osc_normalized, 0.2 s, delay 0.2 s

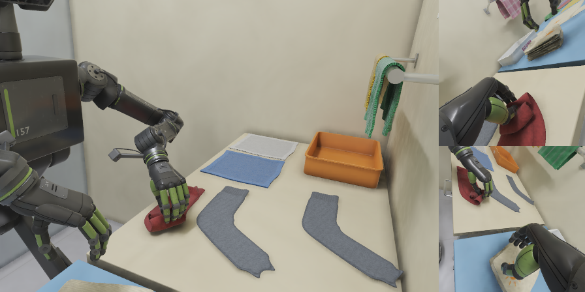R 424 -213 944, 1 0 -100, 70 71 1, 48, tips 15 15 124, 21 78 126, 4 78 125, -13 79 121, -27 81 109. L 429 62 854, 30 -21 -93, -75 55 -36, 3, tips 15 -41 122, 21 -59 125, 4 -60 124, -13 -55 122, -27 -57 109. Base. Camera 800 -518 1293, -36 87 -34, 91 40 5

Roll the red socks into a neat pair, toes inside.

[0.000, 0.000, 0.000, 0.000, 0.000, 0.000, -0.01, 0.000, 0.000, 0.000, 0.000, 0.000, 0.000, 0.000, 0.000, 0.000, 0.000, 0.000, 0.000, 0.000, 0.000, 0.000, -0.029, 0.027, 0.033, -0.100, -0.127, -0.030, 1.00, 0.000, 0.000, 0.000, 0.000, 0.000, 0.000, -0.002, 0.007, 0.001, 0.000, 0.007, 0.000, -0.002, 0.008, 0.000, 0.000, 0.000, 0.000]
